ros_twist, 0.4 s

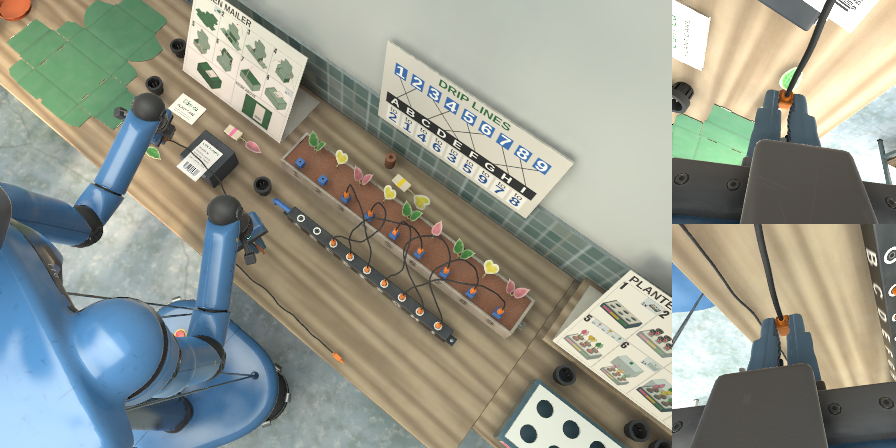R 406 -62 152, 10 -17 -98, 94 -31 15, 11. L 472 360 148, 4 26 -96, -94 -30 -13, 11. Base. Camera 184 -508 1510, 27 23 -94, 64 -77 0

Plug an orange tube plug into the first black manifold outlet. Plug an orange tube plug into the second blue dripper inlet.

right_twist: {linear: {x: 0.080, y: -0.072, z: 0.093}, angular: {x: 0.77, y: -0.41, z: -0.37}}
right_gripper: {position: 0.000}
left_twist: {linear: {x: 0.174, y: -0.199, z: 0.103}, angular: {x: -0.77, y: -0.34, z: 0.38}}
left_gripper: {position: 0.000}
cmd_vel: {linear: {x: 0.000, y: 0.000}, angular: {z: 0.000}}
